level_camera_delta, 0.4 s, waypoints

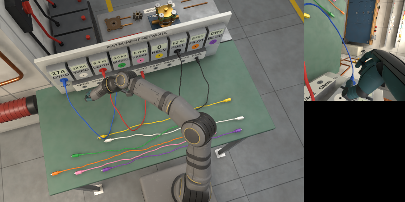R -253 958 424, -44 73 53, -75 3 -66, 22, tips 14 16 90, 13 63 91, 5 37 62. Base. Camera 1181, -1 93 37, 100 1 0

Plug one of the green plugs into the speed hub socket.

R443550353504452500501t500500500i500500500m500500499 B500500500
